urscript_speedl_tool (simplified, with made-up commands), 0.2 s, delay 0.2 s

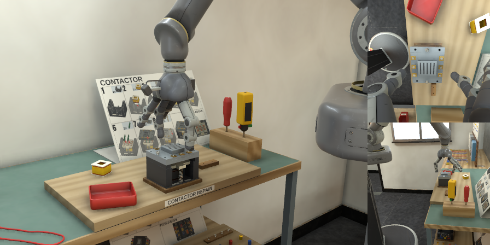R -22 315 1062, 0 100 0, -60 0 80, 110, tips 0 -68 176, 30 125 157, 0 66 178, -30 125 157. Base. Camera 1321, 0 25 97, 100 -1 0

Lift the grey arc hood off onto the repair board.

speedl(in_tool([0.001, -0.003, 0.052, 0.00, 0.02, -0.04]), a=5)
rq_move(70)
set_thumb([0.000, 0.000, 0.000])
set_index([0.000, 0.000, 0.000])
set_middle([0.000, 0.000, 0.000])
set_ring([0.000, 0.000, 0.000])
set_base([0.000, 0.000, 0.00])
